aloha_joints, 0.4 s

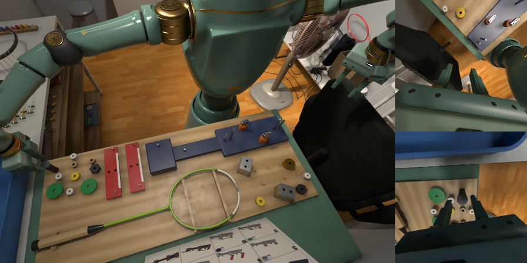R joints 101 89 -112 46 -101 89 9, 298 -773 99, 0 -1 -100, -99 -17 0, 44. L joints 142 51 -113 122 149 -104 38, 402 218 303, 0 1 -100, -87 -50 -1, 42. Torso joints 267. Base. Camera 658 -339 733, -46 16 -87, 28 96 3
[2.470, 0.889, -1.972, 2.137, 2.595, -1.818, 0.665, 0.38, 1.761, 1.549, -1.951, 0.796, -1.761, 1.547, 0.159, 0.40, 0.267, 0.000, 0.000, 0.000]

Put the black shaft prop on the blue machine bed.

[2.470, 0.890, -1.972, 2.137, 2.595, -1.818, 0.666, 0.38, 1.662, 1.516, -1.999, 0.764, -1.597, 1.432, 0.171, 0.40, 0.267, 0.000, 0.000, 0.000]
